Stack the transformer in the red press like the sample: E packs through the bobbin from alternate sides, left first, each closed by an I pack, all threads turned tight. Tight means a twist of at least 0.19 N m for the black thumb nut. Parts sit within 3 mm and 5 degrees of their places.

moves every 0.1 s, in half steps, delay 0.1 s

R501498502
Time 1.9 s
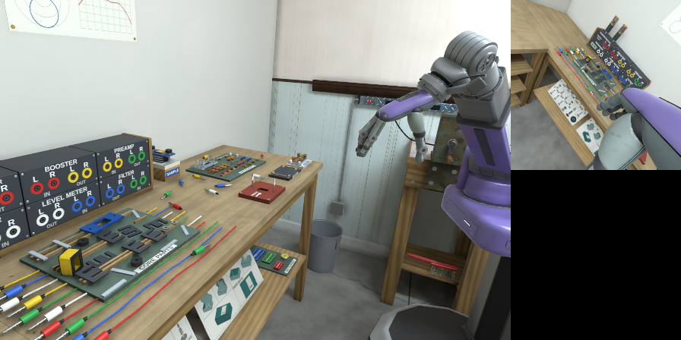C518 R572542413500600500401500514093t515490622i521603619m504605623r487605619l472601598e616504428

hold
R501500502
Re500500500
Re502498499
Re501496502
Re500498500
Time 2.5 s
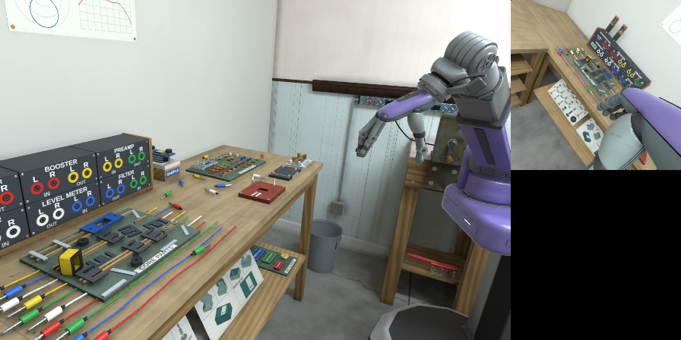C518 R572542413500600500401500514093t515490622i521603619m504605623r487605619l472601598e616504428

Re501496502
Re502496499
Re501496502
Re501496502
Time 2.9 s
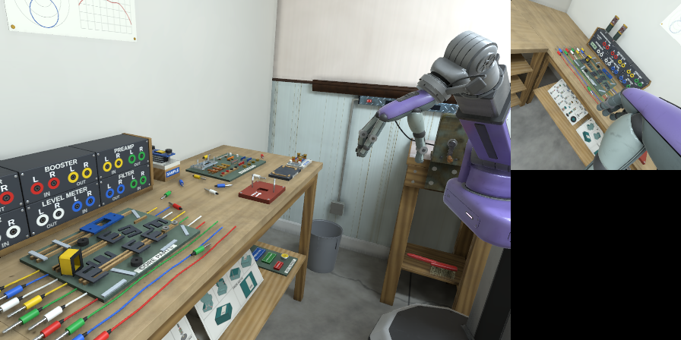C518 R572542413500600500401500514093t515490622i521603619m504605623r487605619l472601598e617503428

R501500502e500496500
Re501494502
Re503492501
Re503494501
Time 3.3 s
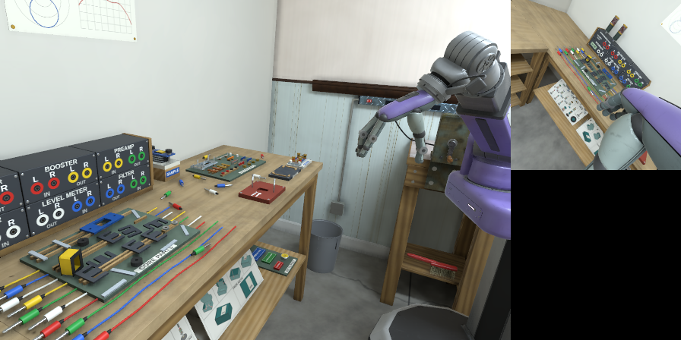C518 R572542413500600500401500514093t515490622i521603619m504605623r487605619l472601598e617502428

Re503494501
Re501494502
Re503492501
Re503492501
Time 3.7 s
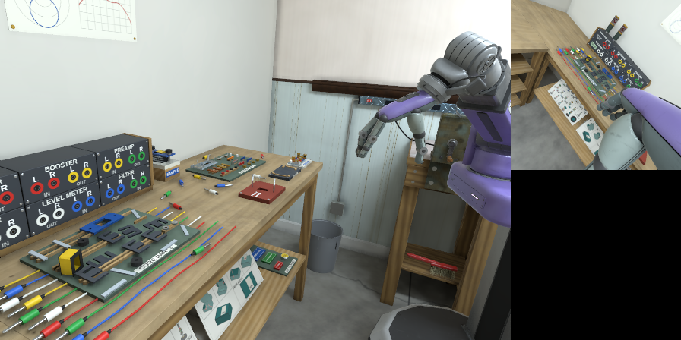C518 R572542413500600500401500514093t515490622i521603619m504605623r487605619l472601598e617501429

Re501492504
Re503492501
Re503492501
Re503492501
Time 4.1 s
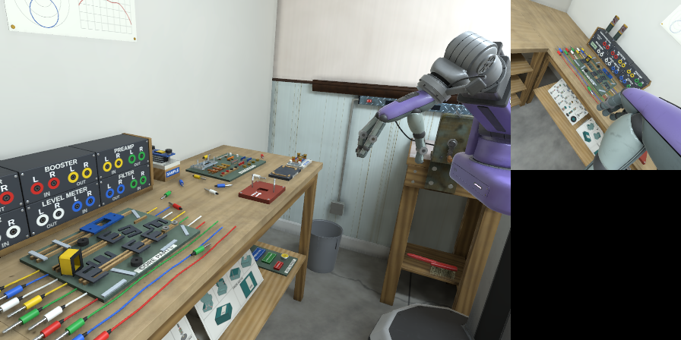C518 R572542413500600500401500514093t515490622i521603619m504605623r487605619l472601598e618500429

Re501492502
Re501490504
R501498504e503490501
Re503492501
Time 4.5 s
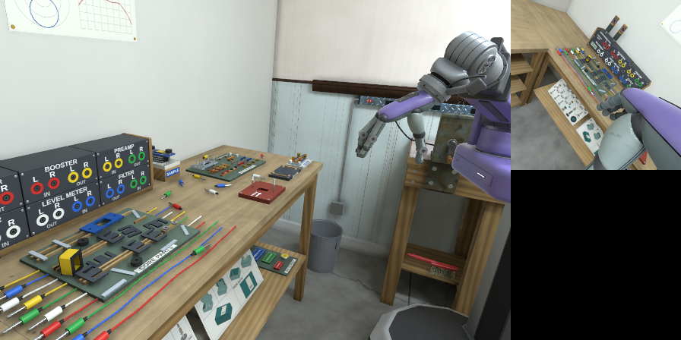C518 R572542413500600500401500514093t515490622i521603619m504605623r487605619l472601598e618498429

Re501494502
R501496502e500494500
Re500494500
Re502494499
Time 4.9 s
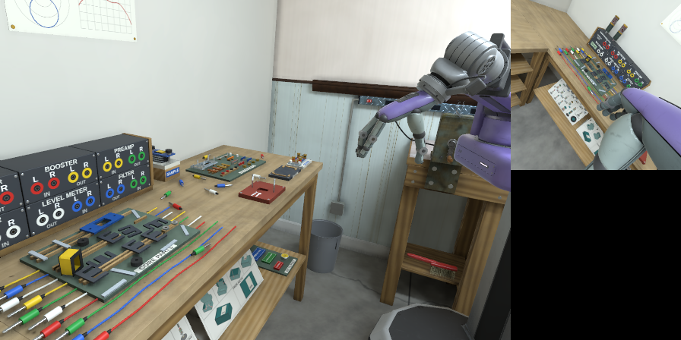C518 R572542413500600500401500514093t515490622i521603619m504605623r487605619l472601598e618497430

hold
hold
hold
hold
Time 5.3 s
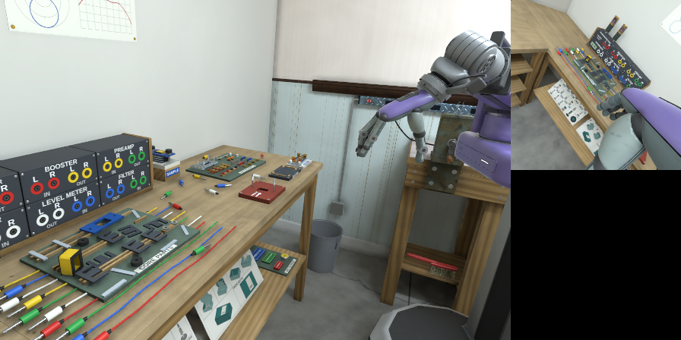C518 R572542413500600500401500514093t515490622i521603619m504605623r487605619l472601598e618496430

hold
B500504496
B501510490
B501518483
B502525477
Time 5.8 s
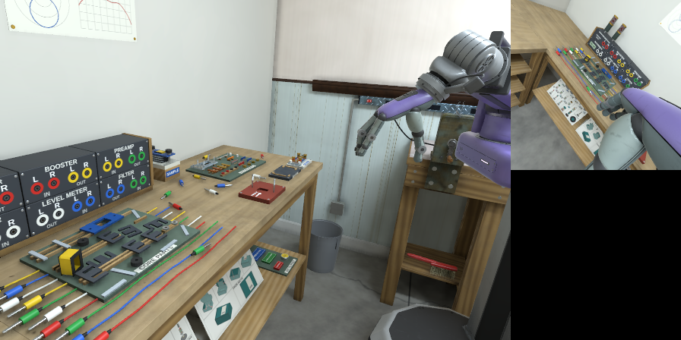C518 R571542414500600500401500515093t515490622i521603619m504605623r487605619l472601598e617496429

B503532471
B504539465
B504545459
B505551453
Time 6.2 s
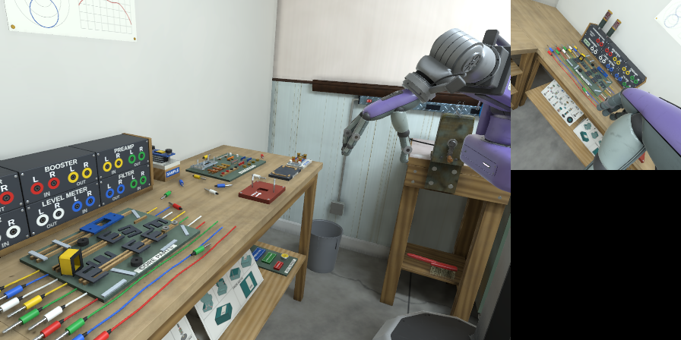C518 R562542412500600500403500523093t515490622i521603619m504605623r487605619l472601598e610496424

B506556448
B507561444
B508564441
B508569437
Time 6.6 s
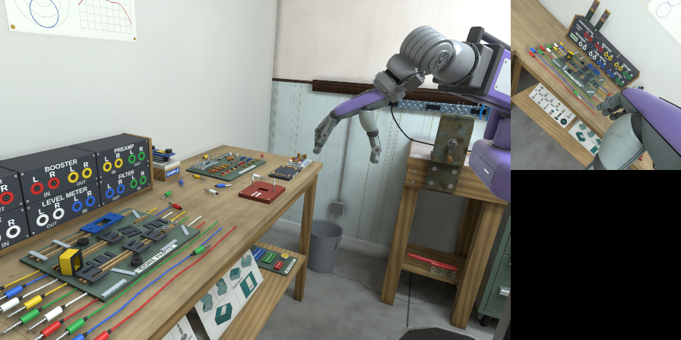C518 R546542412500600500407500537093t515490622i521603619m504605623r487605619l472601598e595496417

B509572433
B509575431
B510575430
B510576430
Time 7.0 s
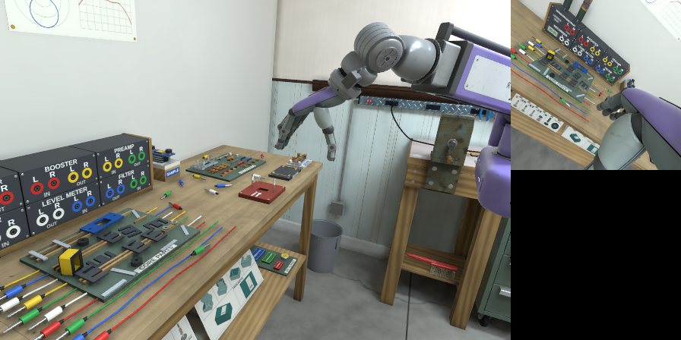C518 R525542415500600500415500553093t515490622i521603619m504605623r487605619l472601598e574496411

B510576429
B509576430
B509575430
B509572433
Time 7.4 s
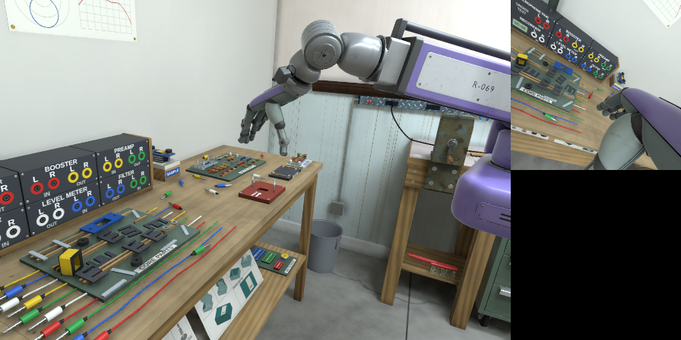C518 R503542423500600500428500569093t515490622i521603619m504605623r487605619l472601598e551496409

B509569436
B508566439
B507562443
B506557447
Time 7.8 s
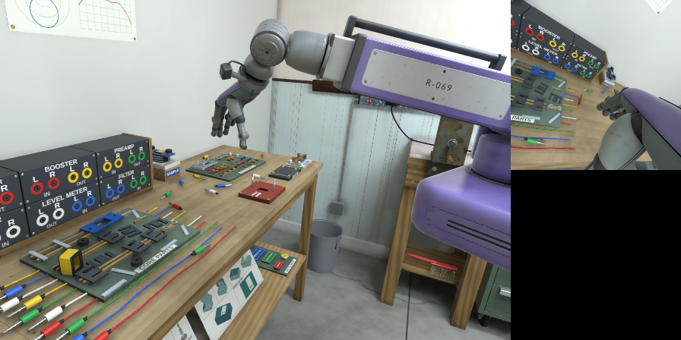C518 R485542434500600500442500582093t515490622i521603619m504605623r487605619l472601598e529496411

B506552451
B505547456
B504541463
B503534469
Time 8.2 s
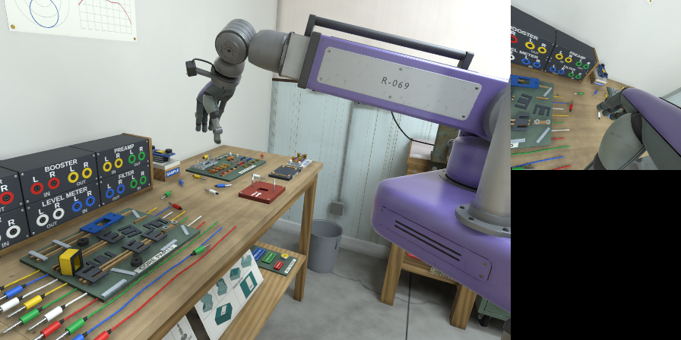C518 R473542444500600500454500589093t515490622i521603619m504605623r487605619l472601598e514496416

B502527475
B501520481
B501513487
hold
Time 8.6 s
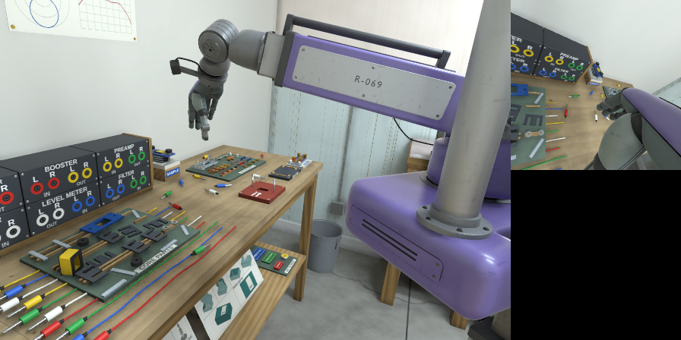C518 R467542450500600500461500592093t515490622i521603619m504605623r487605619l472601598e506496419

hold
hold
hold
hold
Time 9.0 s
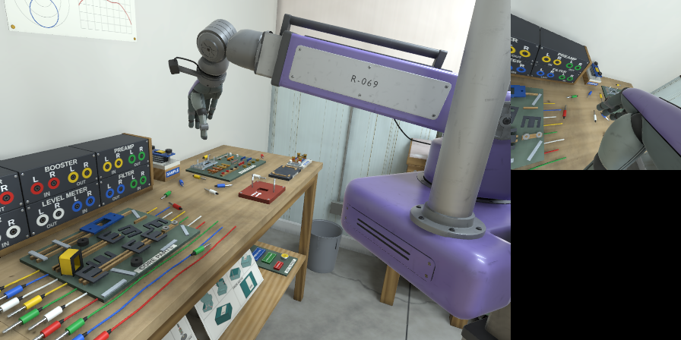C518 R467542452500600500462500593093t515490622i521603619m504605623r487605619l472601598e505496420

hold
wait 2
Ri499500500m500496501r500499500
Ri497500500m500479500r500485503l500495503
Ri496500500m501450487r500456498l502473507
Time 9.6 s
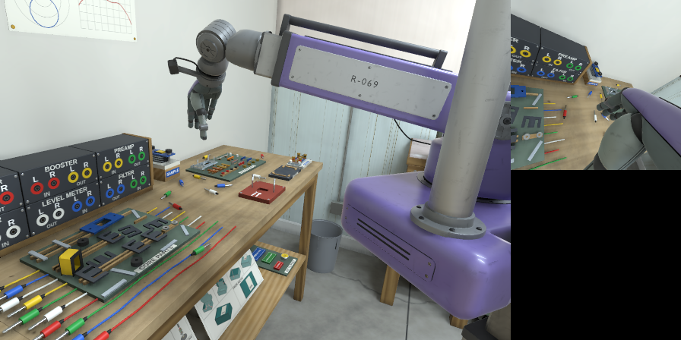C518 R467542451500600500462500593093t515490622i521603619m504604623r487605619l472601598e504496419

Ri496500500m502443471r503436474l506447497
Rm502459470r504446459l509442475
Rr503473467l508461467
Ri499500500m501494492r501492481l504485477
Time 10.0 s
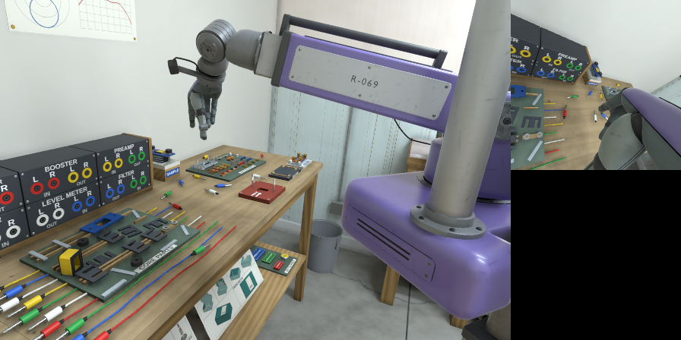C518 R467542451500600500462500593068t515490622i516603619m505544599r490539598l477549597e504496419

Rm500497493r500499493l502496489
R499500498t500501500i500499500r501499495l502499495
R487508488500492500500t500505500i500496501
R471520472500482500500t500508500i500493502
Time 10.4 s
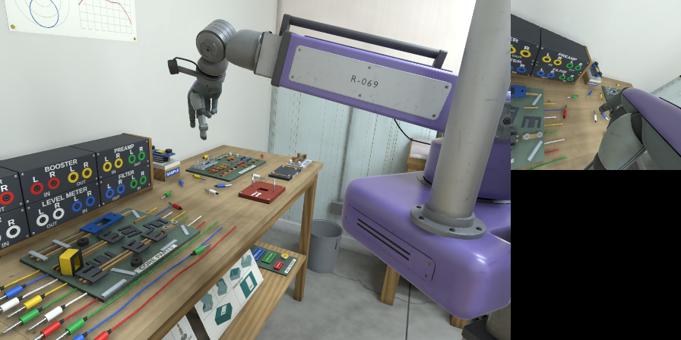C518 R467542451500600500462500593064t515490622i516603619m506537588r491532580l481533572e504496419

R449534455500472500500t500510500i500491503r500500499
R434544441500464500500t500511500
R425550434500458500500t500511500i500494501
R424550432499456503500t500511500i499494501
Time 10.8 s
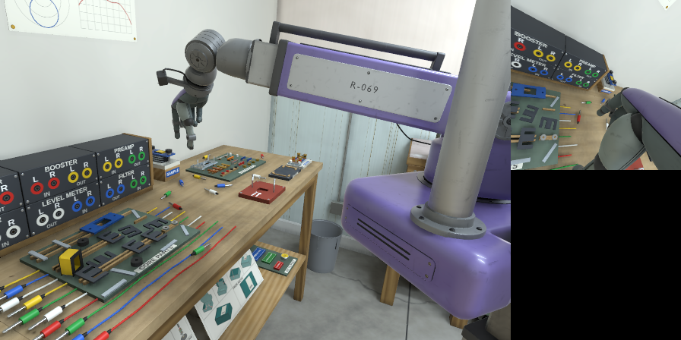C518 R457548444501600500447500585049t515501622i516594621m506537587r492532578l482532570e499501415

R422552431499456503500t500509500i499492501
R421552429499456503500t500507500i500492501
R421552429498456501500t500505500i500491501
R422550431498458501500t500504500i500492500
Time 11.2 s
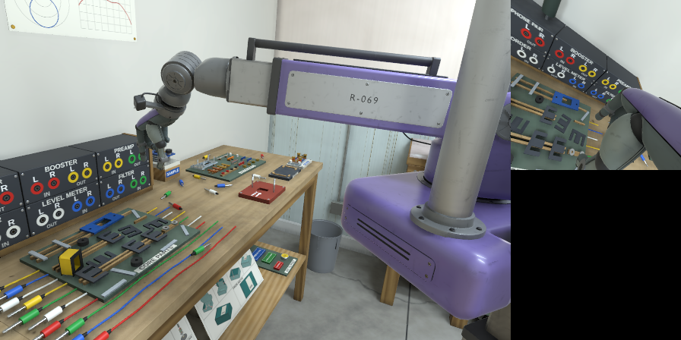C518 R441559430501600501425500566032t515513622i515585623m506537587r492532578l482532570e489510410

R422552431499458503500t500504500
R422552431499456503500t500503500i500498500
R422554431499456503500t500499500i500498500
R423554434498458501500t500499500
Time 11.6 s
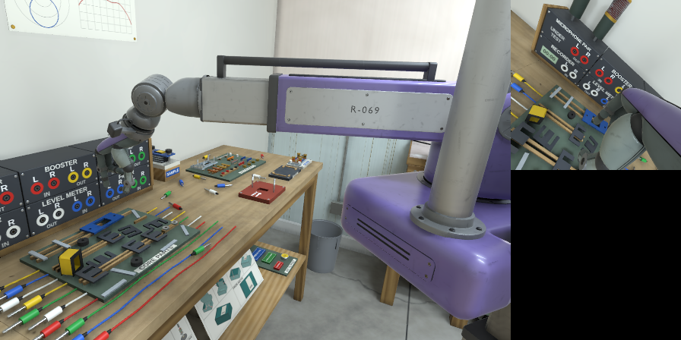C518 R425569417501600501409500541023t515518622i515577623m506537587r492532578l482532570e477518405

R432560442498462501500t500497500i500499500
R444566452499468503500t500505499i500493500m500499498r500499499l501500499
R461570463499478503500t500501500i499500500m500499500r499500500l500500501
R474570475498486501500t500502500l500500501
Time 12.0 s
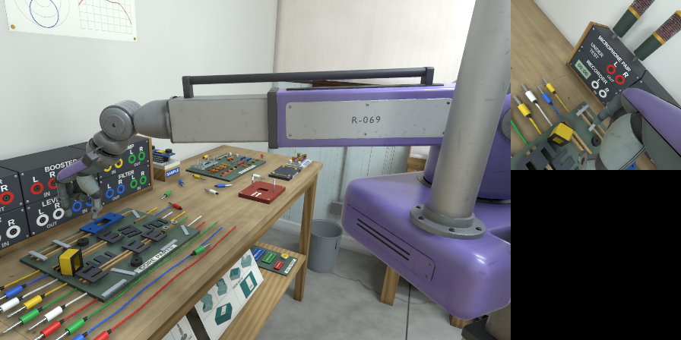C518 R411581406501600501401500517023t515518622i515574623m506536587r492531578l482532570e464528402

R487562488498492501500i500503500m500500501
R494550496
R500530500l501500500
hold
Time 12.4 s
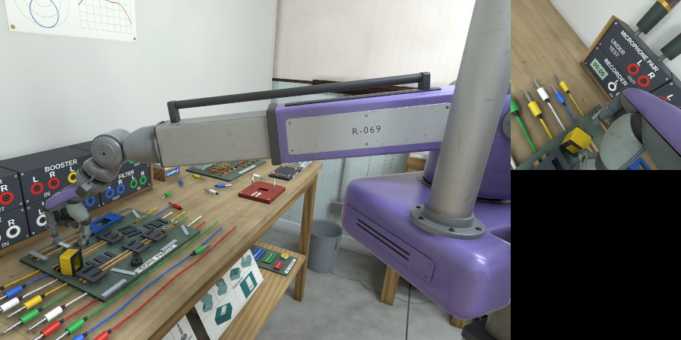C518 R407594402500600500400500510021t515519622i515575623m506536587r491532578l481532571e460539401

hold
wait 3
R504496501
hold
hold
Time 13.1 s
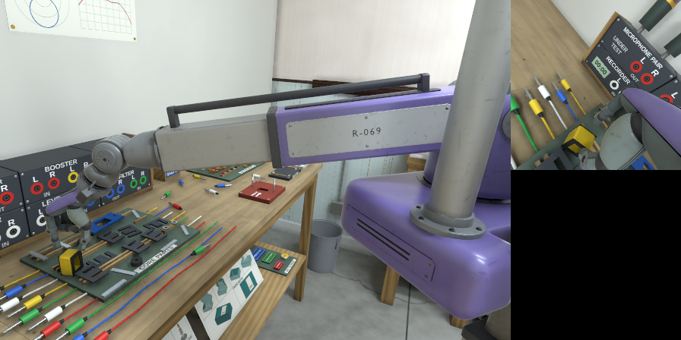C518 R407596402500600500400500510021t515519622i515575623m506536587r491532578l482532571e460541401

hold
R498510501500498500500
R496522499
R496528499
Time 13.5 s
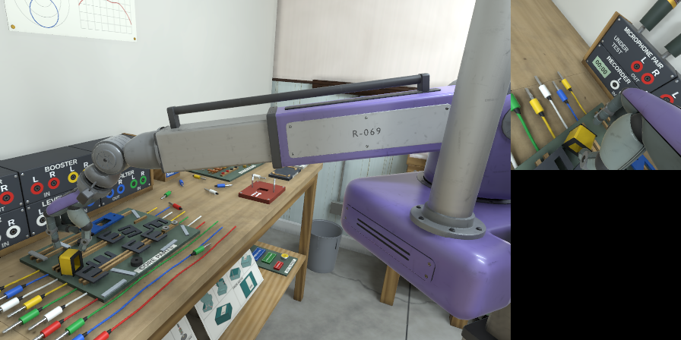C518 R407597402500600500400500509021t515519622i515575623m506536587r491532578l482532571e460541401

R500524500r500500499
R502514499
hold
hold
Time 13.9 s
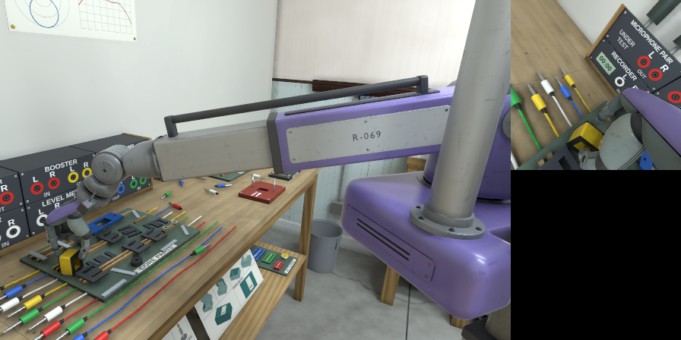C518 R406601402500600500400500509021t515519622i515575623m506536587r491532578l482532571e459545401

Rt500502500i500497500
Rt500505500i500494500
Rt500505500i500493500
Rt500505500i500493500
Rt500504500i500493499
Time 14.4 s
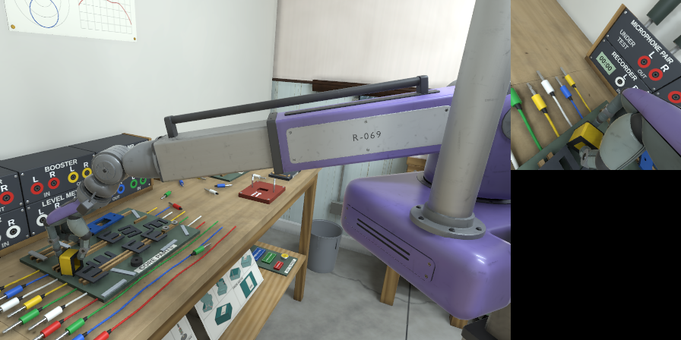C518 R406601402500600500400500509014t515523622i515570623m506536587r491532578l482532570e459546401

Rt500504500i501494499
Rt500501500i500499500
Rt500506498i500495499m500500498r500499498l501500499
Rt501510496i501490498m500498496r501499496l502499496
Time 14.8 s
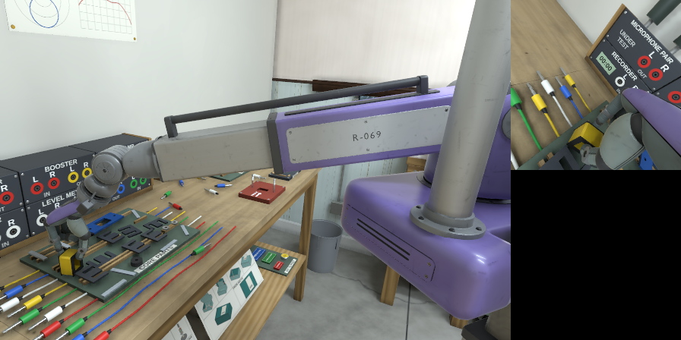C518 R406601402500600500400500509010t515525623i516566623m506536587r491532578l482532570e459546401

Rt501512496i502487497m500498496
R501494502m500498496r500499496l502499496
R501482502i502489498m500498496r500499496l502499496
R503466501m501498496r500499496l501499496
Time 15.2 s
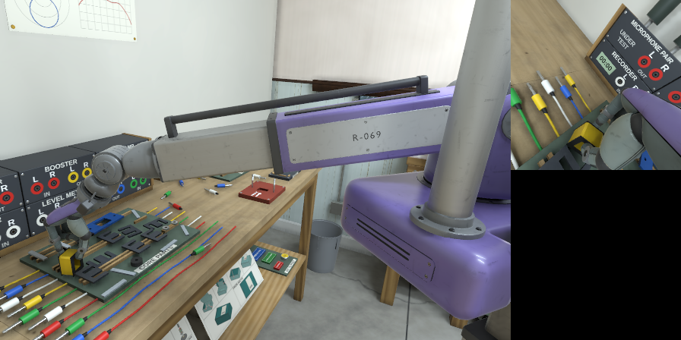C518 R406601402500600500400500509007t515527621i515564622m506534583r492531575l483531566e459546401

R503460501m501499496r500499496l501499496
R502462499t501511497m500499496r500499496l501500497
R502476499m500499496r500499496l501500497
R502488499m500499496r500499496
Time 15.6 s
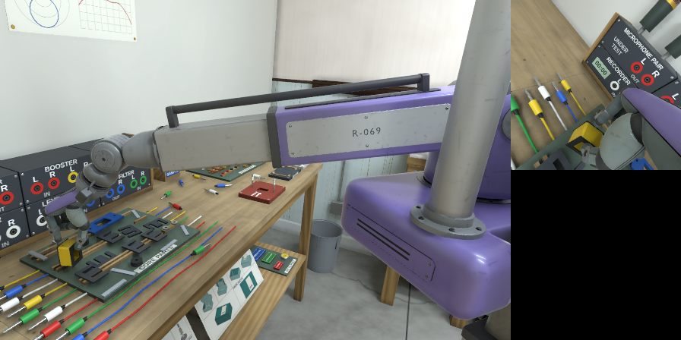C518 R406595402500600500400500509006t515527621i516565623m507532578r492529570l484530561e460540401

hold
Rm500500497r500500496l500501499
hold
R503484503500498500500
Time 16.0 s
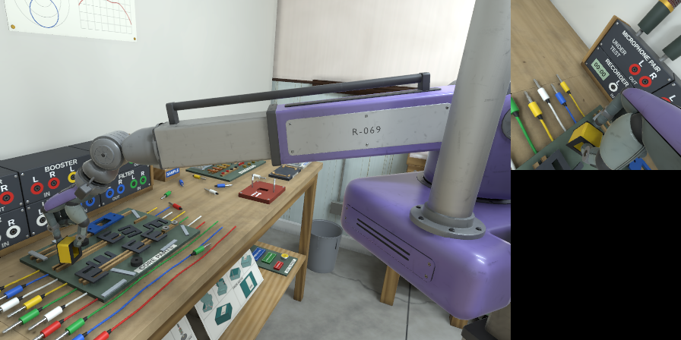C518 R406594402500600500400500509006t515527621i516564623m507532574r492528567l484530558e460539401

R507464508m500501498r500500497l500501499
R523450528500494500500
R543450554500486500500
R562462575500480500500
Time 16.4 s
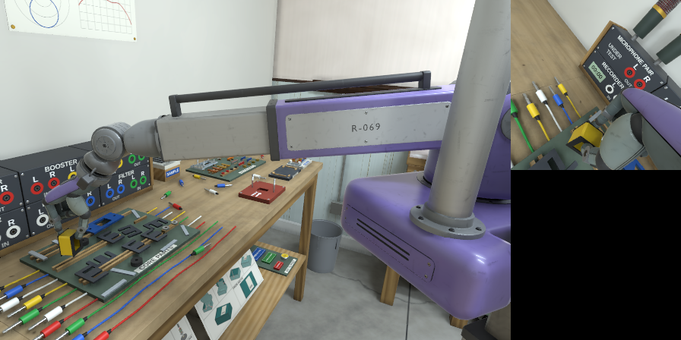C518 R408589404500600500400500507006t515527621i516564623m507532571r492529564l483531556e461535403

R569480585500476500500
R573492590500476500500
R572496593500476500500
R574498592499476498500
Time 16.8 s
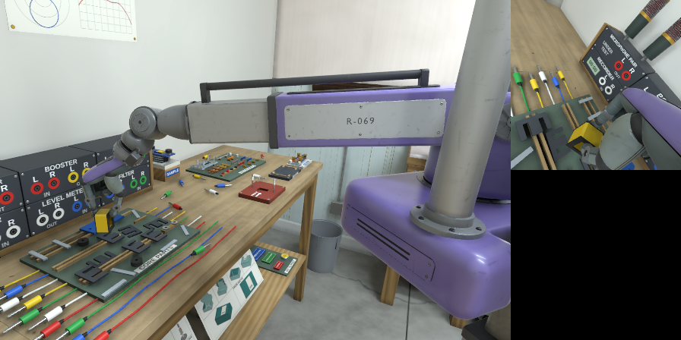C518 R421584419500600500400500492007t515527621i516564623m507533571r492529564l483531556e473531420

R574498592499476498500
R573498590499476498500
R574498592499476498500
R573498590499476498500
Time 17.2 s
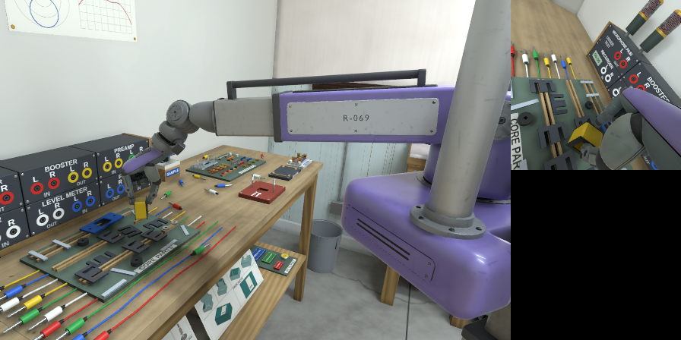C518 R436584437500600500403500476007t515527621i516564623m507533571r492529564l483531556e485530438

R573498590502476499500
R573498590502474499500
R573498590501476497500t502511497i501489498m500500499
R572498593499476498500
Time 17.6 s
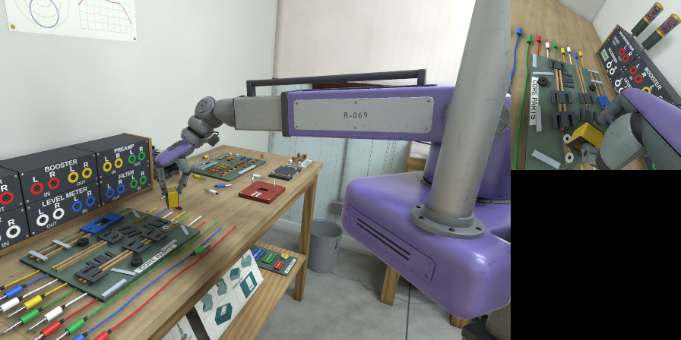C518 R450584455500600500408500460007t515527621i516564623m507533571r492529564l483531556e495530456

R571498591501476497500
R573498590501476497500
R573498590501476497500
R574498592501476497500
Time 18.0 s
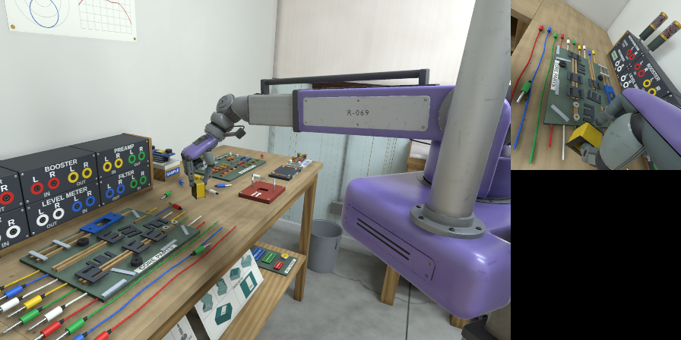C518 R465584472501600500416501445007t516526622i516564622m507533570r492528564l483531556e505530474

R574498592501474497500
R573498590501476497500
R573498590501476497500
R574498592501476497500
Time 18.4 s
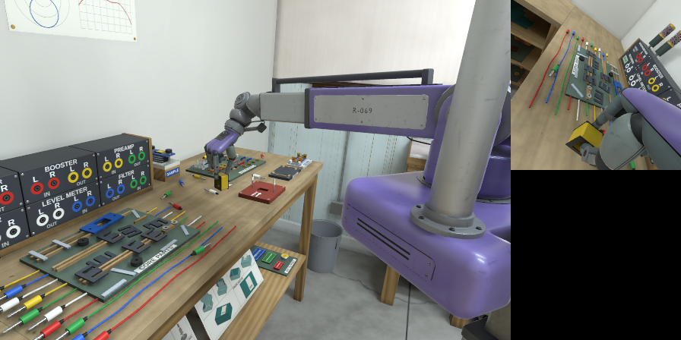C518 R480584490501600500427501432007t516526622i516564622m507533570r492528564l483531556e513531492

R572498593501476497500
R571496591501476497500
R573496590501476497500
R573502588501476497500
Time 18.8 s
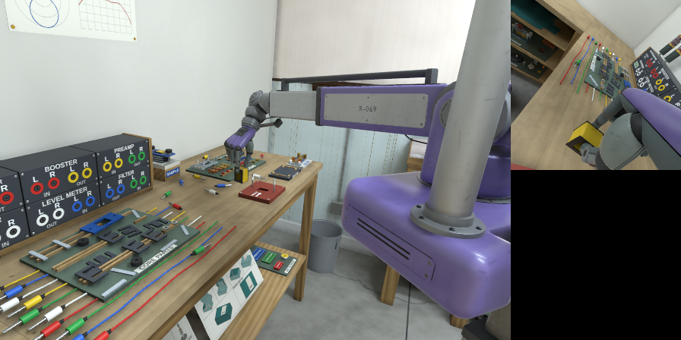C518 R494584508501600501439501421007t516526622i516564622m507533570r492528564l483531556e521531510

R569512585501476497500
R559526574501480497500
R544542556501486497500
R530550536501490497500
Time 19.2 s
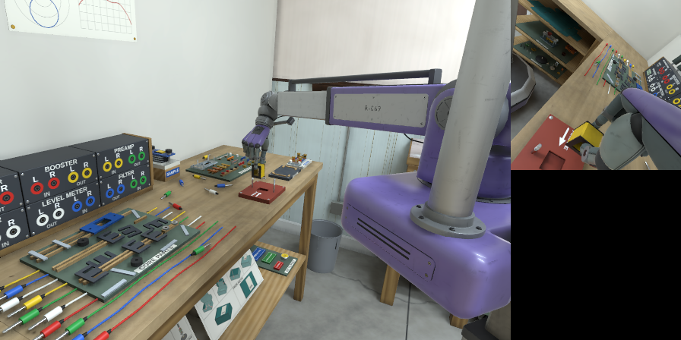C518 R508587524501600501452501412007t516526622i516564622m507533570r492528564l483531556e529533527

R514550516
R506534504
R502518499
hold
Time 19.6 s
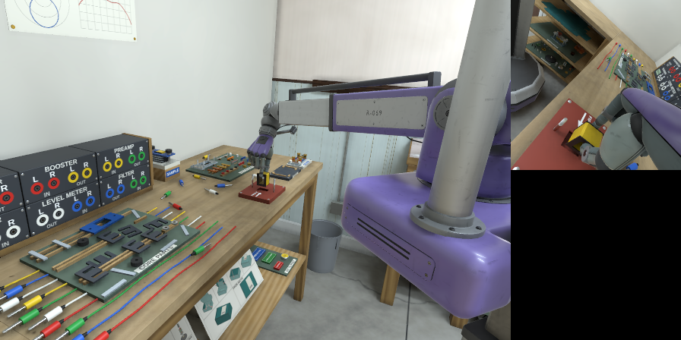C518 R512596529502600501456502410007t516526622i516564622m507533570r492528564l483531556e530541532

hold
hold
hold
hold
R503496497
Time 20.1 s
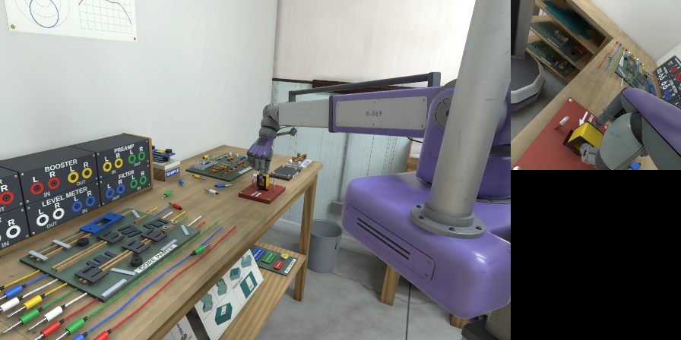C518 R512597529503600501456502410007t516526622i516564622m507533570r492528564l483531556e530542532

hold
hold
hold
R503498497500498500500
R505500496499492503500
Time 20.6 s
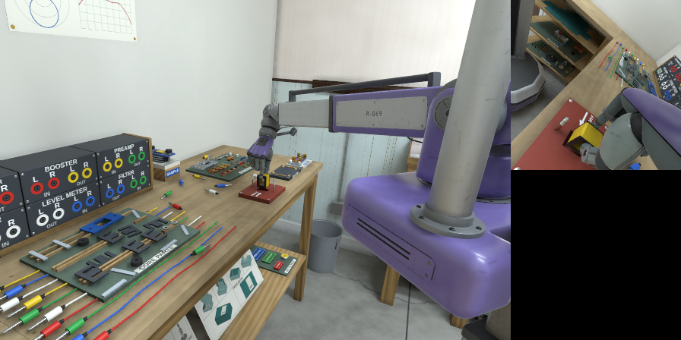C518 R512597529503600501456502410007t516526622i516564622m507533570r492528564l483531556e530542532

R504504494499492503500
R503508497
R503510497
R502510499t500512497
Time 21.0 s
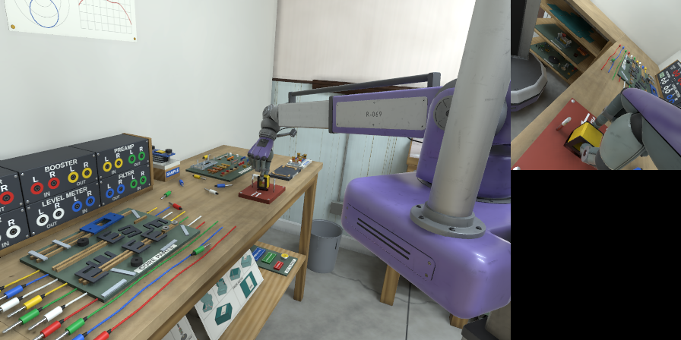C518 R512598528502600501459501409007t516526622i516564622m507533570r492528564l483531556e530543532

R502508499
R502508499
R504508499
R504506499
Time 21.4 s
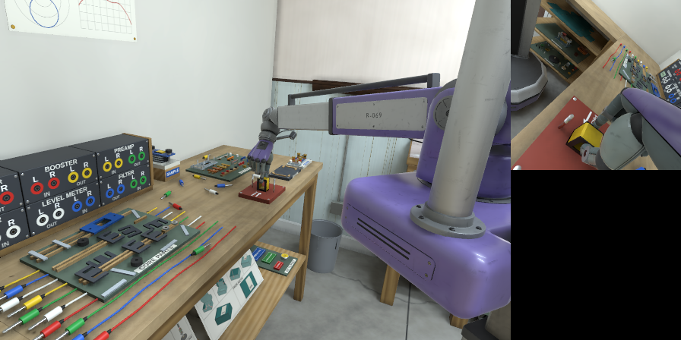C518 R512601528502600501459501409007t516526622i516564622m507533570r492528564l483531556e530545532

R502502499t500509498i501493499
Rt500503499i500497499
Rt500499500i500501500r500500499
Rr500499500
